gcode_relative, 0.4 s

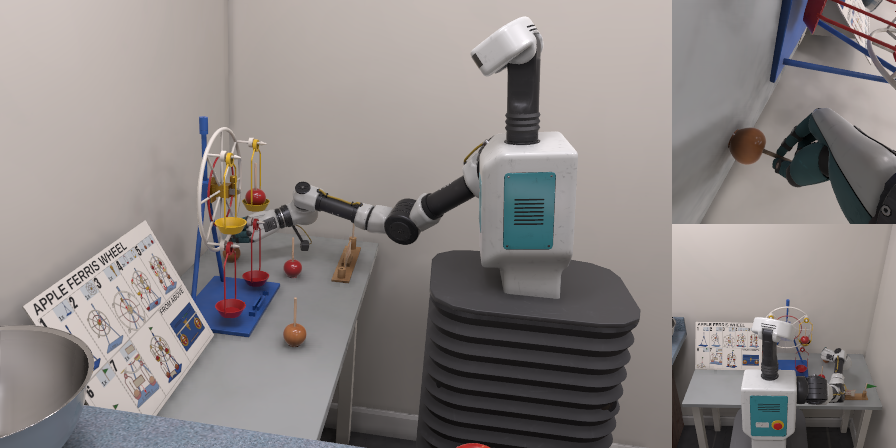R 745 -355 75, 93 -17 -34, 18 98 0, 0, tips 15 39 124, 16 56 125, 6 44 69, -10 40 61, -21 40 55. Base. Camera 194 1285 738, 14 -93 -34, -98 -17 4

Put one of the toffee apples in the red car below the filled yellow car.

G91 G1 X-7.1 Y-1.5 Z42.8
M100 (middle) 0.0 0.1 -1.7
M100 (ring) 0.0 1.0 -0.8
M100 (little) -0.4 0.8 -1.5
